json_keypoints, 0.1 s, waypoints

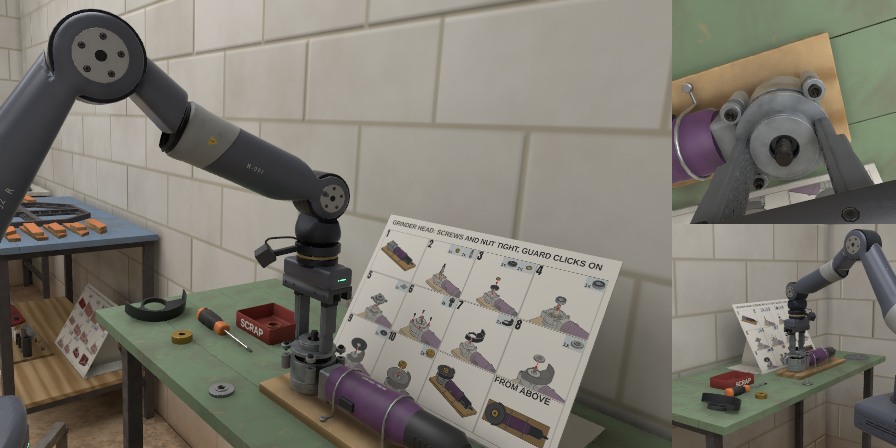R 571 100 99, 1 0 -100, -40 92 -1, 47. Camera 348 -617 411, 32 93 -17, 95 -32 6
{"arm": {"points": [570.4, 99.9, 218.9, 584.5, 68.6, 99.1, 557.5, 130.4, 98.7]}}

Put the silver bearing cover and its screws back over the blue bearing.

{"arm": {"points": [571.1, 100.6, 215.1, 583.5, 73.7, 95.3, 560.3, 126.5, 94.9]}}
